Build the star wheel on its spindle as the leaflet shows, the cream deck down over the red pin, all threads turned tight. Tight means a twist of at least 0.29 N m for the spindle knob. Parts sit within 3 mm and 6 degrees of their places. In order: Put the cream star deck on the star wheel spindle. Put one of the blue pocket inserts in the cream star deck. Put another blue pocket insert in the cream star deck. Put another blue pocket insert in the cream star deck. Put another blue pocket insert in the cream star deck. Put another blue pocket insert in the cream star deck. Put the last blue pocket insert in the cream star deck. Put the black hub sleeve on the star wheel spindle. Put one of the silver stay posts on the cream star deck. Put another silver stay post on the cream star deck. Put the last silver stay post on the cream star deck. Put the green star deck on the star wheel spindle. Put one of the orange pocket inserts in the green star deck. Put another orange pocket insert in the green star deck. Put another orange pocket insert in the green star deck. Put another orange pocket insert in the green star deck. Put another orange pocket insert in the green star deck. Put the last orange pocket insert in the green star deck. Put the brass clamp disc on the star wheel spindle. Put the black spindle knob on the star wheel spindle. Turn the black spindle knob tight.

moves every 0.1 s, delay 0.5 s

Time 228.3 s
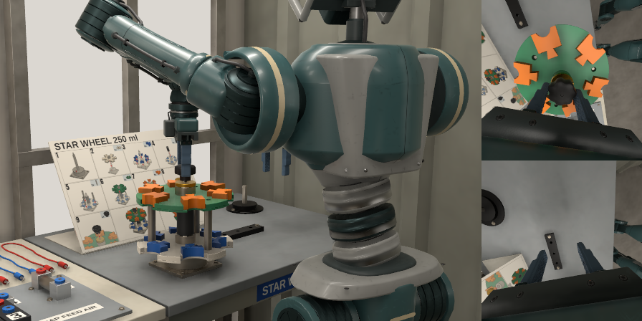C511 R524589686500600500571500430059e595529664 L467576617500600499513499401047e435495555

L499500499500558499500e497507498
L499500499500558499500
L498500499499559499500
L498500498499559499500
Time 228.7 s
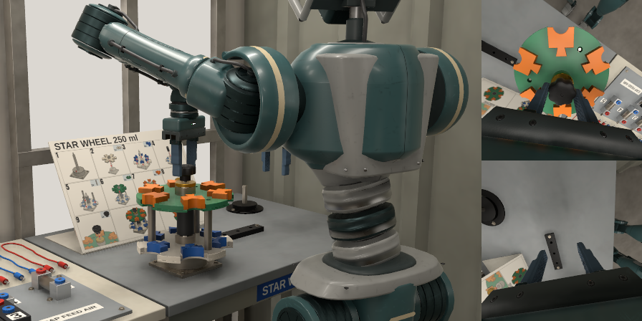C511 R524589686500600500571500430059e595529664 L467576618500600500435500424047e433499554

L497500498499555499500e497506498
L497500498499542499500
L496500499499529499500
L496500499499521500500
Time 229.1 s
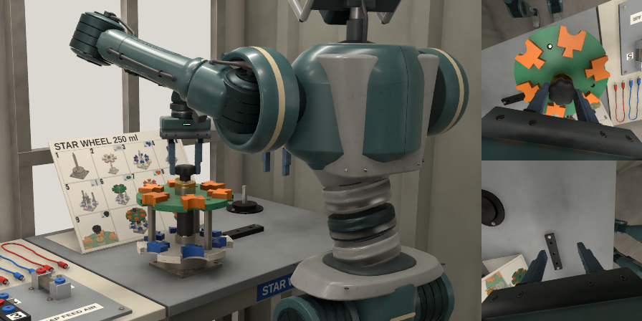C511 R524589686500600500571500430059e595529664 L468576618499600500400499497047e432502554

L495500499499519500500
L495500499499519500500
L495500499499521500500
L495500499499534500500
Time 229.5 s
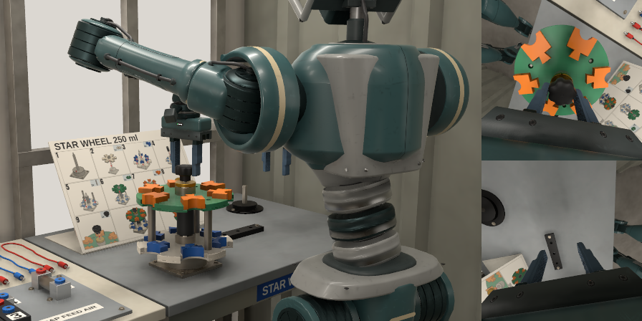C511 R524589686500600500571500430059e595529664 L468576618500600501421499562047e431504554

L495500499499546500500e498503498
L494500500499541500500e499501499
L494500500499528500500
L494500501499520500500
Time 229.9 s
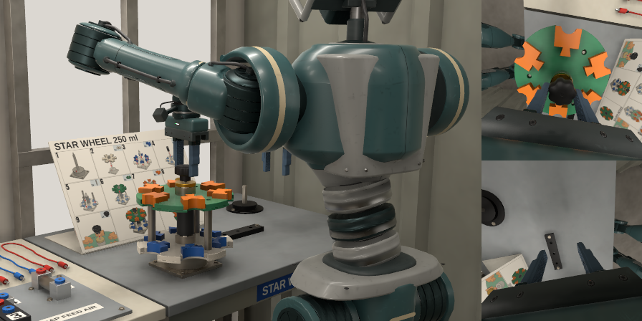C511 R524589686500600500571500430059e595529664 L468576618500600501443499582047e431506554

L494500501499519501500
L494500501499519501500
L494500501499521501500
L494500501499534501500
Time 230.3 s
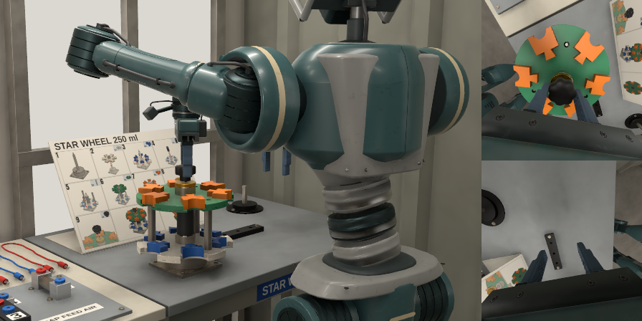C511 R524589686500600500571500430059e595529664 L468576617500600501494499600047e430507553

L494500502500548501500e500503501
L494500502500556501500e500502501
L495500503500558501500e500503501
L495500503500558501500e499504500
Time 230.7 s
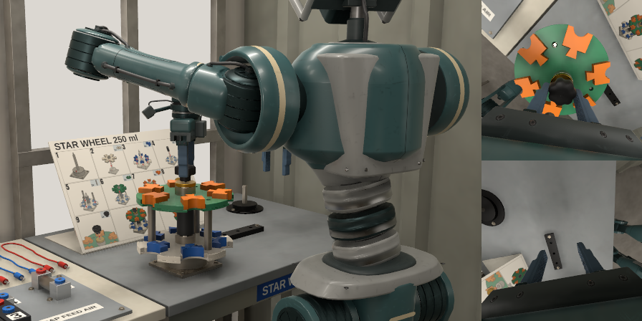C511 R524589686500600500571500430059e595529664 L468576617501600501522499597047e430508553

L495500503500554500500e500503501
L496500504500535500500e500502501
L496500504500514501500
hold
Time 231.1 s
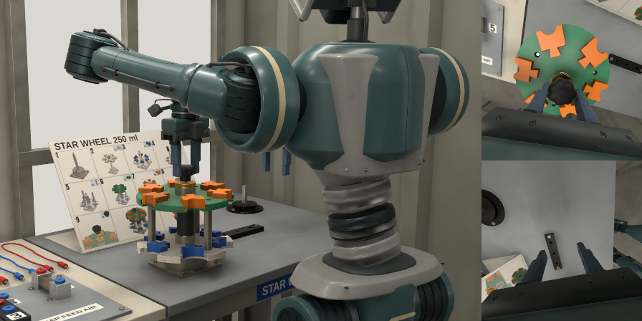C511 R524589686500600500571500430059e595529664 L468576617501600500579499561047e429510553

hold
L499501501500500500500
hold
hold
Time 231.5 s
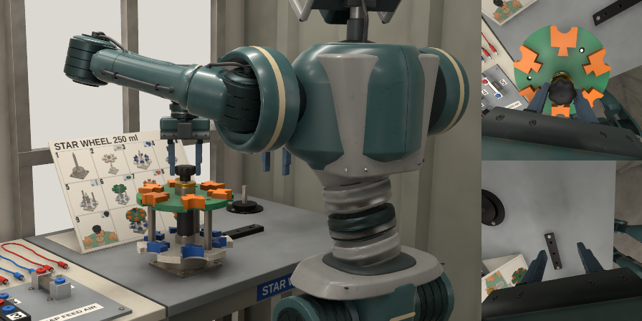C511 R524589685500600500571500430059e595529664 L468576617500600499600500505047e429511553

hold
L500500500500500500500
hold
hold
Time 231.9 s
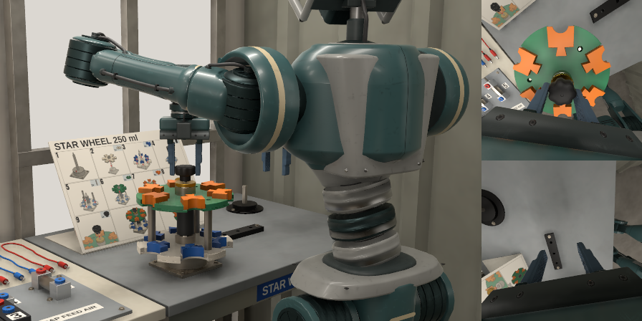C511 R524589686500600500571500430059e595529664 L468576617500600499600500502047e429511553

hold
L500500501500495500510
L498500502501476501507
L497500503501456501500
L498500502500445500500e501495500
L500500501500442500500
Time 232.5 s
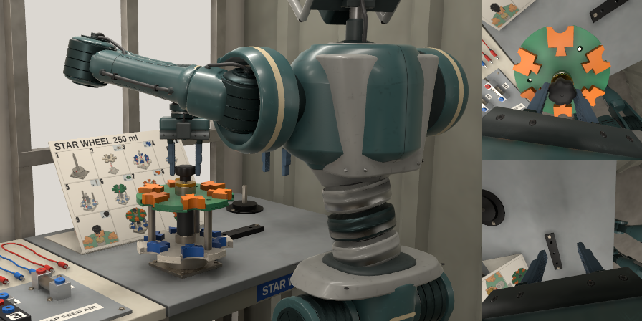C511 R524589686500600500571500430059e595529664 L468576616500600499600500501047e429511553

L500500501500442501500
L500500500500442501500
L500499500500442500500e502493500
L500500500501441500500
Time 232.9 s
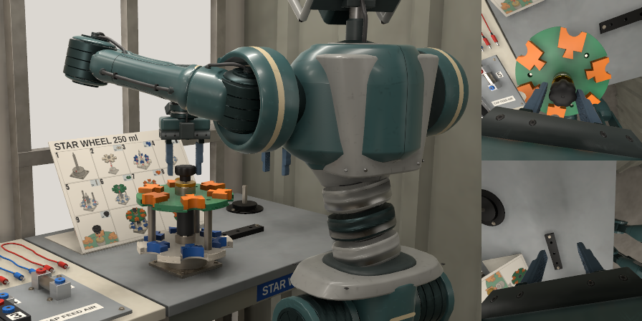C511 R524589686500600500571500430059e595529664 L467576617500600500595500533054e429511553

L500500500500441501500
L500500500500442500500
L500500500500442500500e502492500
L500500500500442500500
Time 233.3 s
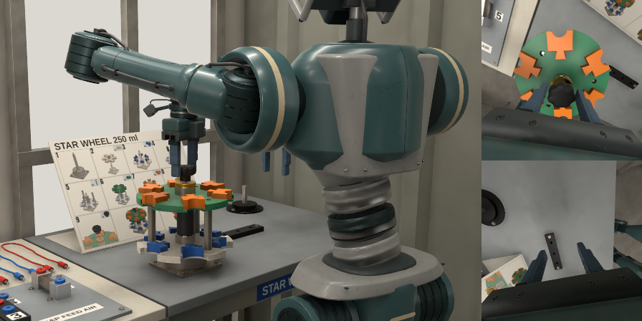C511 R524589686500600500571500430059e595529664 L467576617500600500530500595054e430508554

L500499500500442501500
L500500501500441501500
L500500500500441501500e503492501
L500500500501442501500
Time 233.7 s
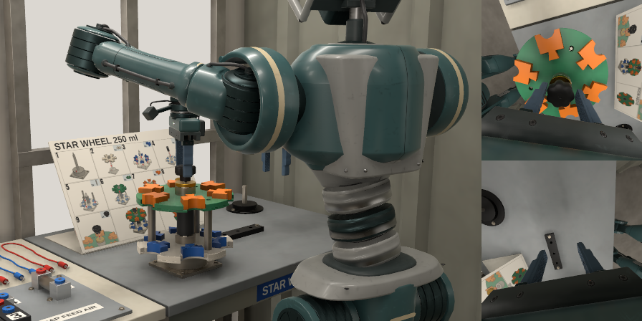C511 R524589686500600500571500430059e595529664 L467576618500600500449500586054e431506554

L500500500501442501500
L500500500500442500500e504491501
L500500500500441500500
L500500500500441500500
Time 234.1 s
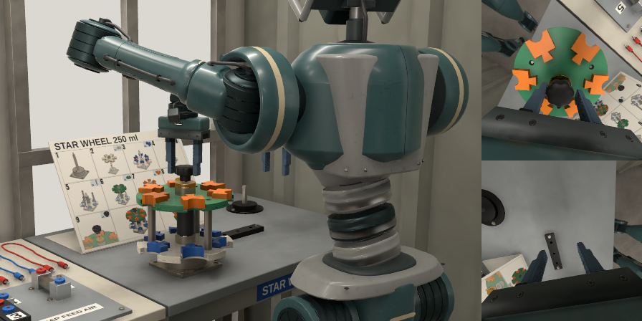C511 R524589686500600500571500430059e595529664 L467576617500600500402500520054e432503554

L500500500500442500500
L500500500500442501500e505490502
L500500500500441501500
L500500500500446500489
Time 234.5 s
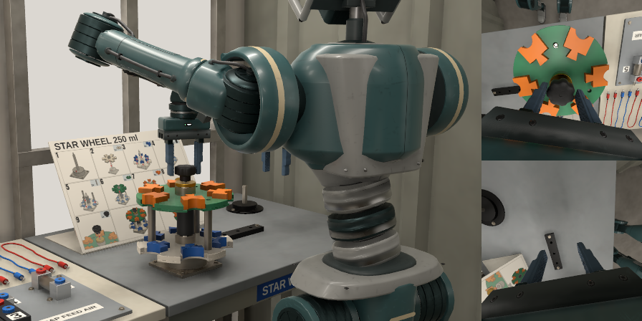C511 R524589686500600500571500430059e595529664 L467576617500600500420500441054e433499554

L500500500500483500500
L500500501500528500500e499503500
L500500502500553500500
L500500501500559499500
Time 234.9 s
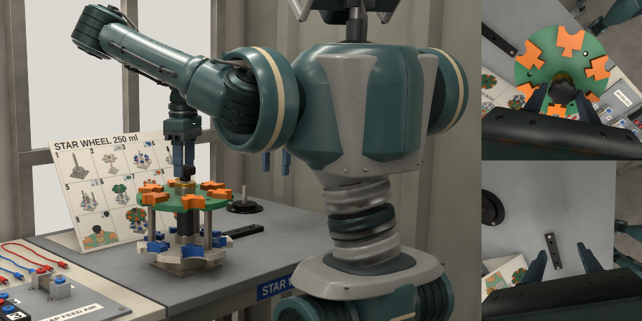C511 R524589686500600500571500430059e595529664 L467576617500600500490500400054e435496555

L500500501500559499494
L500500500500559499500e496507499
L500500500500558499500
L499500499500558499500
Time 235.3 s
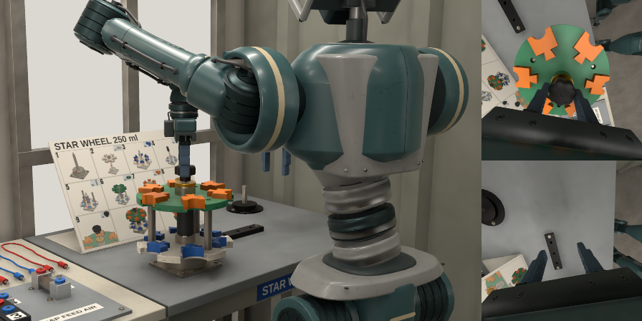C511 R524589686500600500571500430059e595529664 L467576617500600500495500400047e434496555

L499500499500558499500
L498500499499559499500
L498500499499559499500e498506499
L497500498499557499500
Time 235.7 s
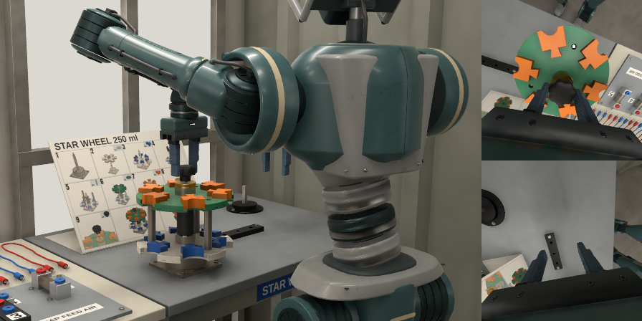C511 R524589686500600500571500430059e595529664 L467576618500600500422500437047e433500554

L497500499499544499500
L496500499499530499500
L496500499499522500500
L495500499499519500500
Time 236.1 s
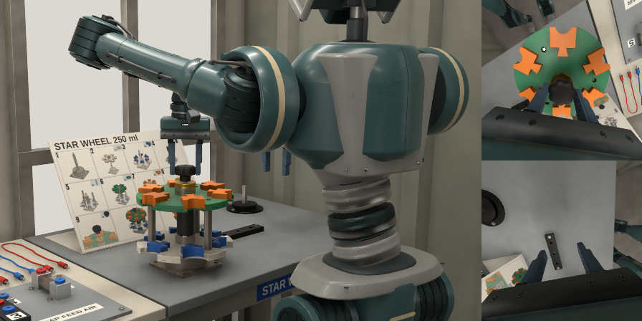C511 R524589686500600500571500430059e595529664 L468576618500600500401500515047e431503554

L495500499499518500500
L495500499499520500500
L495500499499533500500e499501499
L495500500499548500500e499502499
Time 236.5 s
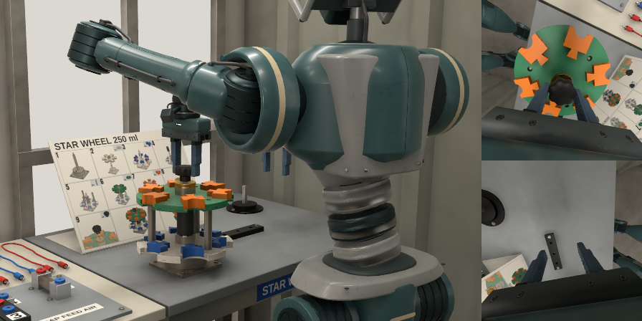C511 R524589686500600500571500430059e595529664 L468576618500600501426499567047e431505554

L495500500499556500500e499504500
L494500500499556500500e499505500
L494500501499544500500
L494500501499529500500
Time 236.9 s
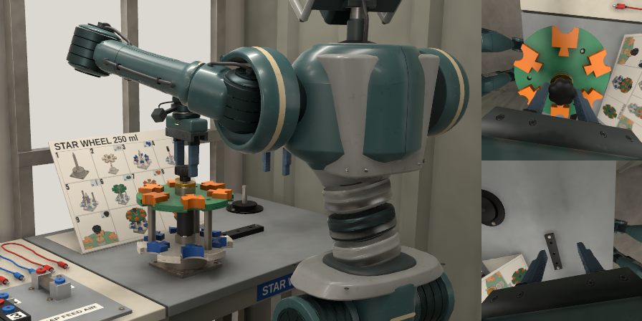C511 R524589686500600500571500430059e595529664 L468576618500600501449499586047e430506554

L494500502499521501500
L494500502500519501500
L494500502500519501500
L495500503500521501500
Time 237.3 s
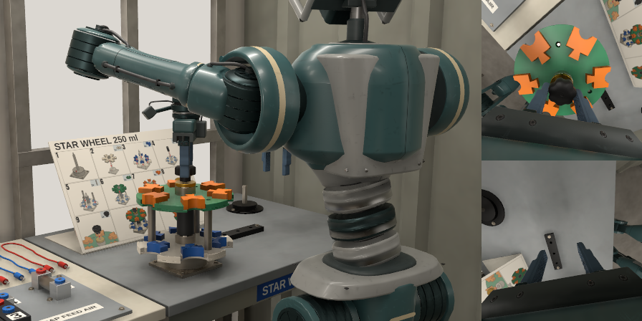C511 R524589686500600500571500430059e595529664 L468577617500600501523499597047e430508553

L495500503500533501500
L495500503500547501500e500501501
L495500503500555501500e500501501
L495500503500555501500e500502501
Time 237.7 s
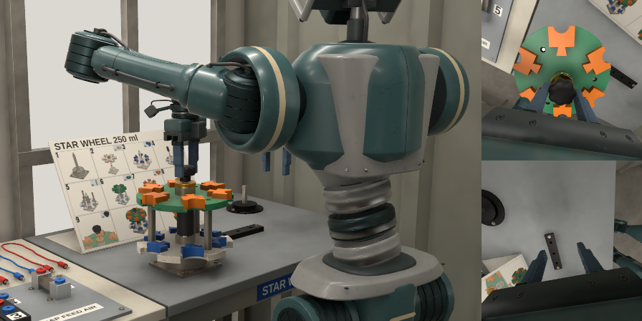C511 R524589686500600500571500430059e595529664 L468577617501600500553499585047e429509553

L496500504500537500500
L496500504500516500500
L497500504
hold
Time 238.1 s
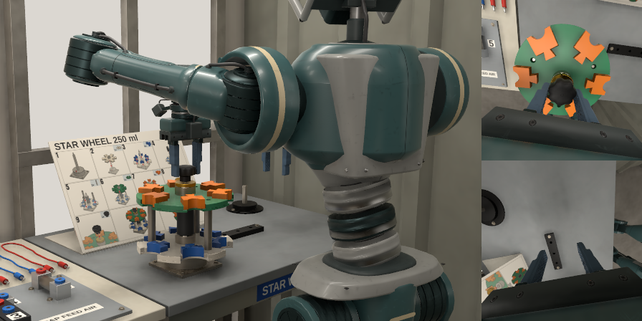C511 R524589686500600500571500430059e595529664 L468577617501600500584499554047e429510553

L499501501500500500500
hold
hold
hold
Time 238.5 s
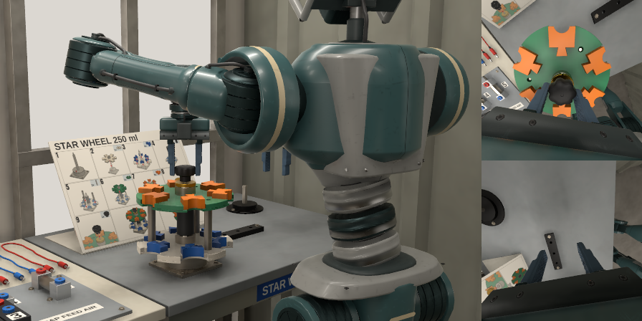C511 R524589685500600500571500430059e595529664 L468577617500600499600500503047e429511553

L500500500500500500500
hold
hold
hold
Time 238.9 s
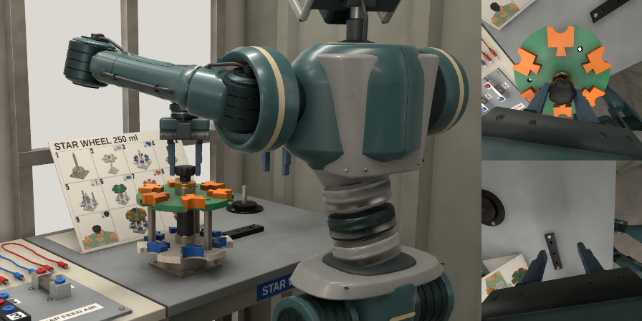C511 R524589686500600500571500430059e595529664 L468577617500600499600500502047e429511553

hold
L498500502501476501510
L497500504501454501507
L498500503501443501500
L500500501500442500500e502493501
L500500500500442500500
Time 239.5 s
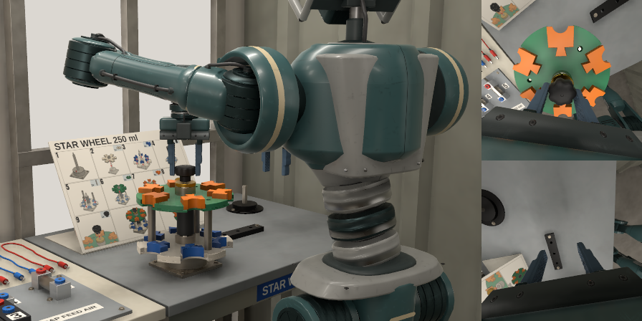C511 R524589686500600500571500430059e595529664 L468577617500600499600500502047e429511553

L500500500500442500500
L500500500500442500500
L500500500500441501500e501495500
L500500500500441501500
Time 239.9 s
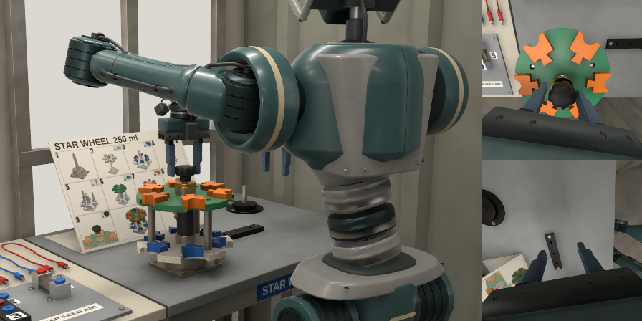C511 R524589686500600500571500430059e595529664 L467577617500600500573500568054e429510553

L500500500500442500500e502492500
L500500500501442500500
L500500500501442501500
L500500500500441501500
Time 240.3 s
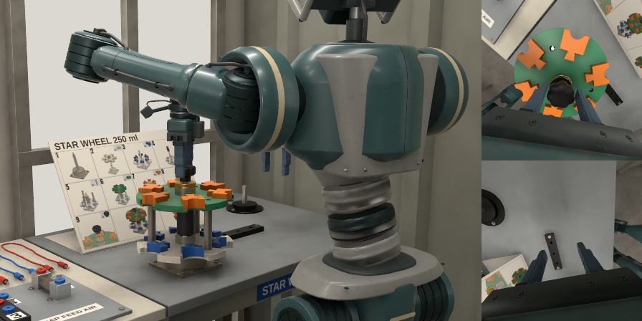C511 R524589686500600500571500430059e595529664 L467577618500600500499500600054e430508554

L500500500500441500500e503492501
L500500500500442500500
L500500501500442500500
L500500501500442501500
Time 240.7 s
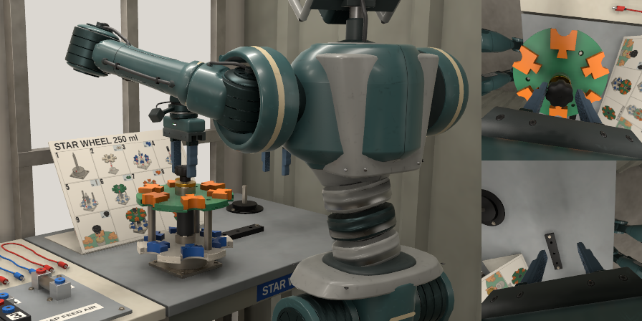C511 R524589686500600500571500430059e595529664 L467577617500600500425500566054e430506554

L500500500500442501500e504491502
L500500499500442500500
L500499500501441500500
L500500500500441501500
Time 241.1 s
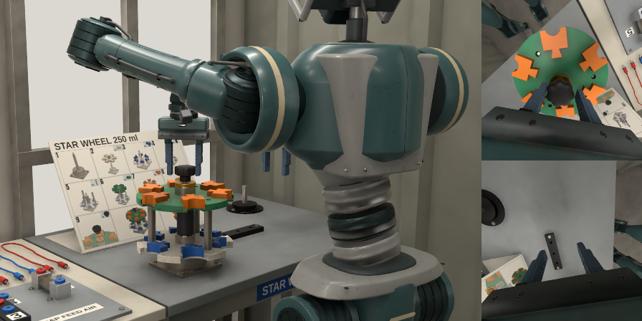C511 R524589686500600500571500430059e595529664 L467577618500600500401500488054e431503554

L500500500500442501500e506488502
L500500500500442500500
L500499500500447500489
L500500500500483500500
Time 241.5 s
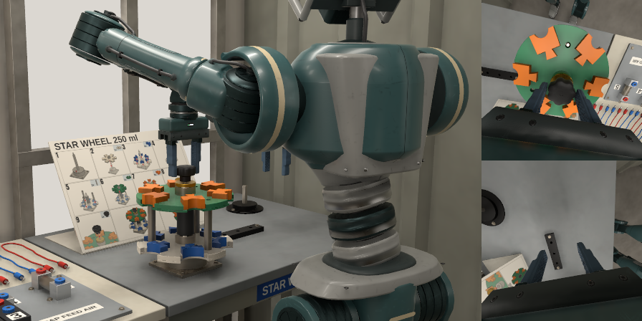C511 R524589686500600500571500430059e595529664 L467577618500600500442500418054e433500554

L500500500500527500500
L500500502500553500500
L500500502500558500500e496508499
L500500501500559499495
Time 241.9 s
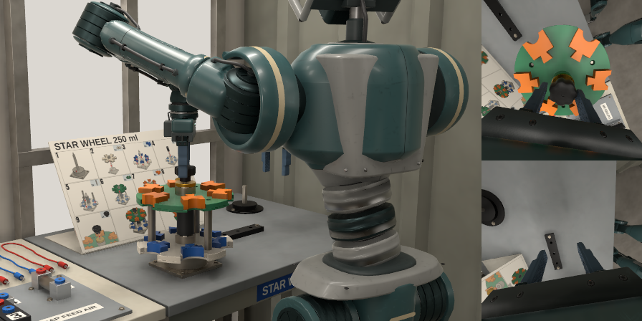C511 R524589686500600500571500430059e595529664 L467577618500600500511500401054e434496555

L500500501500559499500
L500500500500559499500e497507499
L499500500500558499500
L499500499500558499500
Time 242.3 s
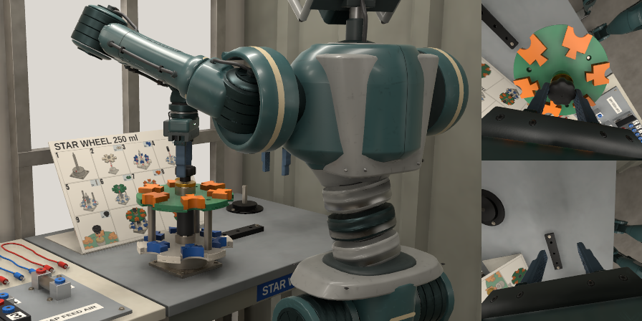C511 R524589686500600500571500430059e595529664 L467577617500600500465500406046e433498555

L499500499500557499500
L498500499499545499500
L498500499499530499500
L497500499499521499500e499500498
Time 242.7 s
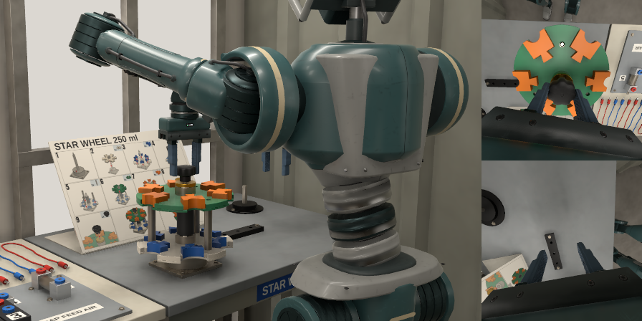C511 R524589686500600500571500430059e595529664 L467577618499600500407500464046e432501554

L497500499499519499500
L497500499499519500500
L496500499500519500500
L496500499500519500500
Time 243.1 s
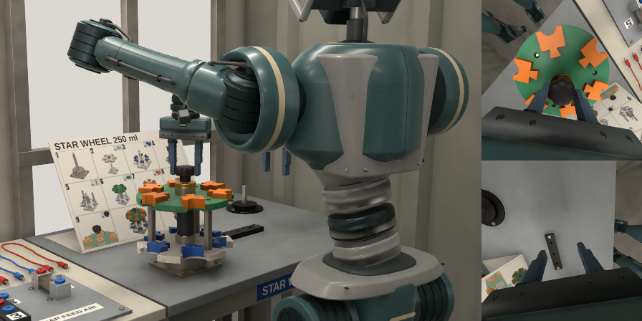C511 R524589686500600500571500430059e595529664 L468577618500600500404499527046e431505554

L496500499499519500500
L496500499499519500500
L496500499499519500500
L495500499499519500500
